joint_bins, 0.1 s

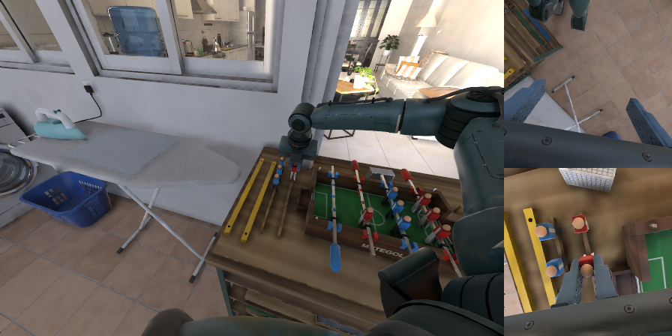R joints 107 56 -117 94 84 -73 -102, 524 -362 91, 19 -17 -97, -63 -77 1, 16. L joints 3 135 40 116 149 -97 46, 267 231 394, 0 0 -100, 0 100 0, 110. Torso joints 401. Base. Head -22 38. Camera 110 -32 482, 73 -30 -61, -37 -93 0

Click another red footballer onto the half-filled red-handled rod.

135 137 130 137 129 120 126 0 128 128 128 128 128 128 128 255 128 128 128 128 128 128
